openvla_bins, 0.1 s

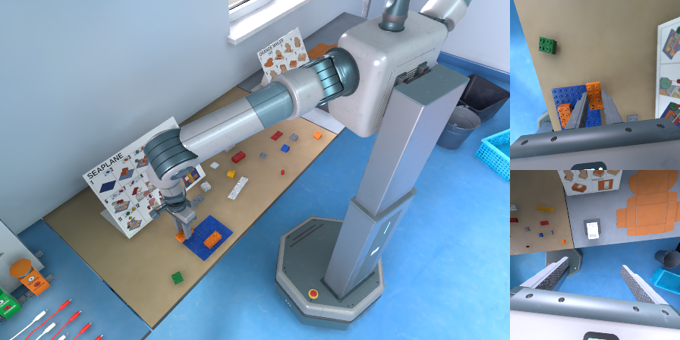R 508 -672 1449, 0 67 74, 81 -44 40, 128. L -266 234 1299, -1 68 73, -78 -46 42, 30. Base. Camera 1168, 0 -67 -74

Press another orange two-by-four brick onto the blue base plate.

128 128 128 128 128 128 255 136 127 133 128 128 128 41 128 128 128
